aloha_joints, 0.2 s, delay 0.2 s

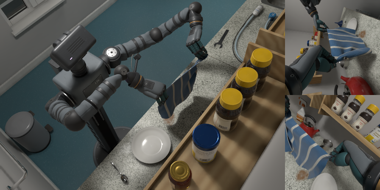R joints 123 8 -85 95 -105 75 -102, 442 131 1213, 21 17 -96, 92 29 25, 0, tips 14 44 124, 22 50 126, 4 45 124, -13 47 121, -28 49 110. L joints 76 72 -22 61 115 -103 -97, 441 421 1212, 66 -13 -74, -1 98 -18, 0, tips 14 -39 125, 22 -53 126, 3 -48 126, -12 -46 121, -28 -49 109. Torso joints 750. Camera 866 -317 2136, -45 36 -82, 76 64 -14
[1.325, 1.257, -0.391, 1.073, 2.000, -1.792, -1.690, 0.00, 0.014, -0.039, 0.125, 0.022, -0.053, 0.126, 0.003, -0.048, 0.126, -0.012, -0.046, 0.121, -0.028, -0.049, 0.109, 2.139, 0.141, -1.489, 1.654, -1.841, 1.312, -1.784, 0.00, 0.014, 0.044, 0.124, 0.022, 0.050, 0.126, 0.004, 0.045, 0.124, -0.013, 0.047, 0.121, -0.028, 0.049, 0.110, 0.750]

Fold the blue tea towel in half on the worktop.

[1.320, 1.260, -0.384, 1.083, 2.006, -1.807, -1.728, 0.00, 0.020, -0.078, 0.103, 0.018, -0.027, 0.114, 0.005, -0.037, 0.119, -0.011, -0.042, 0.119, -0.028, -0.050, 0.109, 2.140, 0.147, -1.483, 1.656, -1.828, 1.318, -1.790, 0.00, 0.020, 0.079, 0.104, 0.018, 0.028, 0.115, 0.006, 0.036, 0.119, -0.013, 0.047, 0.121, -0.028, 0.049, 0.110, 0.750]
